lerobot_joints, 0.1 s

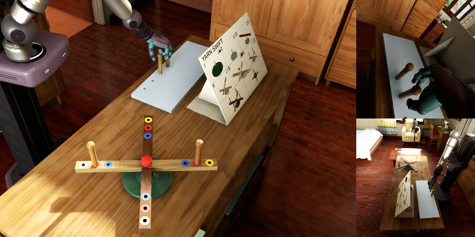R joints -30 38 4 108 2 -4 -6, 487 305 107, 0 1 -100, 81 58 0, 38, tips 15 20 125, 24 73 125, 6 73 125, -10 40 66, -22 39 59. Torso joints 697. Camera 929 -912 979, -20 69 -69, 96 29 2
{"j1.pos": -29.9, "j2.pos": 38.3, "j3.pos": 3.9, "j4.pos": 108.4, "j5.pos": 2.4, "j6.pos": -4.0, "j7.pos": -5.7, "grip.pos": 40, "thumb_x.pos": 14.6, "thumb_y.pos": 20.2, "thumb_z.pos": 124.7, "index_x.pos": 23.8, "index_y.pos": 73.5, "index_z.pos": 125.1, "middle_x.pos": 5.8, "middle_y.pos": 73.2, "middle_z.pos": 125.5, "ring_x.pos": -10.1, "ring_y.pos": 40.0, "ring_z.pos": 65.9, "little_x.pos": -21.5, "little_y.pos": 39.4, "little_z.pos": 59.3, "t1.pos": 696.7}

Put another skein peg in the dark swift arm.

{"j1.pos": -29.9, "j2.pos": 40.3, "j3.pos": 4.0, "j4.pos": 108.4, "j5.pos": 2.4, "j6.pos": -6.0, "j7.pos": -5.7, "grip.pos": 39, "thumb_x.pos": 14.7, "thumb_y.pos": 20.3, "thumb_z.pos": 124.7, "index_x.pos": 23.8, "index_y.pos": 74.2, "index_z.pos": 125.3, "middle_x.pos": 5.8, "middle_y.pos": 73.0, "middle_z.pos": 125.4, "ring_x.pos": -10.1, "ring_y.pos": 39.9, "ring_z.pos": 65.8, "little_x.pos": -21.1, "little_y.pos": 39.4, "little_z.pos": 58.7, "t1.pos": 696.8}
